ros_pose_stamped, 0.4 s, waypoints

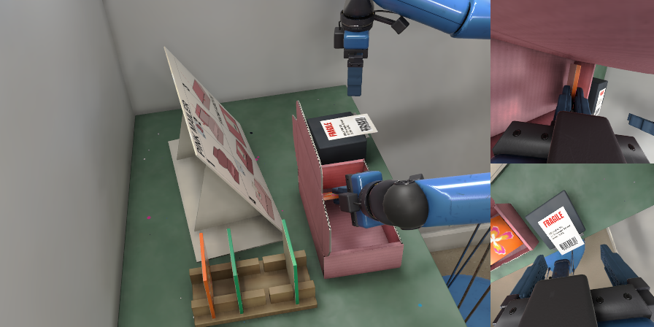R 413 -206 191, 0 0 -100, 0 -100 0, 94. L 428 56 82, 48 -67 -57, 18 -56 81, 9. Base. Camera 404 831 815, 20 -74 -64, -98 -18 -10
right_pose: {position: {x: 0.4126, y: -0.2061, z: 0.1907}, orientation: {x: 1.000, y: 0.000, z: 0.000, w: 0.000}}
right_gripper: {position: 0.0940}
left_pose: {position: {x: 0.4277, y: 0.0565, z: 0.0816}, orientation: {x: 0.866, y: 0.193, z: 0.181, w: 0.425}}
left_gripper: {position: 0.0095}
base: {forward: 0.0000, left: 0.0000, turn_left: 0.000}

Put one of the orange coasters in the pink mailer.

right_pose: {position: {x: 0.4125, y: -0.2061, z: 0.1907}, orientation: {x: 1.000, y: 0.000, z: 0.000, w: 0.000}}
left_pose: {position: {x: 0.4306, y: 0.0520, z: 0.0628}, orientation: {x: 0.862, y: 0.189, z: 0.182, w: 0.434}}
left_gripper: {position: 0.0000}
base: {forward: 0.0001, left: 0.0001, turn_left: 0.000}
